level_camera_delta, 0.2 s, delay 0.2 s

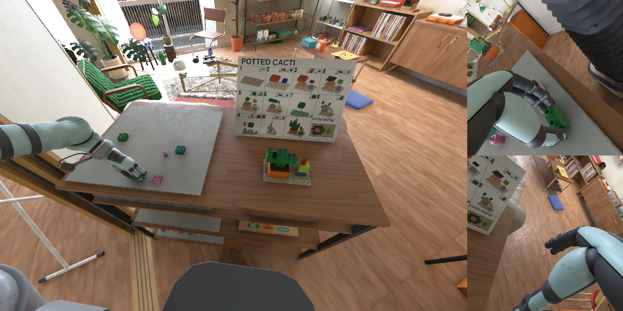R 411 123 254, -4 100 -7, 53 8 85, 81, tips 13 -10 103, 18 89 104, 3 90 105. L -342 472 292, 0 100 -1, -98 0 18, 30, tips 13 -15 105, 20 -58 106, 6 -57 105. Base. Head 7 43. Camera 500, -1 78 63, 100 2 0

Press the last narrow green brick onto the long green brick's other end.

R500500500500500500500t500500500 L504460500500493500482t501484497i499508498m500505498 B500500500 E500500
